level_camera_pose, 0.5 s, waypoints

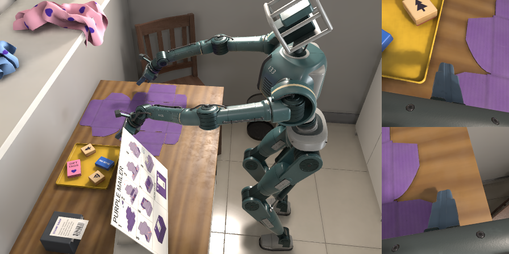R -303 1146 1600, -66 75 7, 11 0 99, 0. L -353 1139 1181, -66 75 8, 12 0 99, 0. Base. Camera 2009, -1 68 73, 100 2 0
R424786650434575507511500599000 L412785545434575508512500599000 B500500500

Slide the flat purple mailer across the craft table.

R425786649434575507511500599000 L412784545434575508512500599000 B498501500
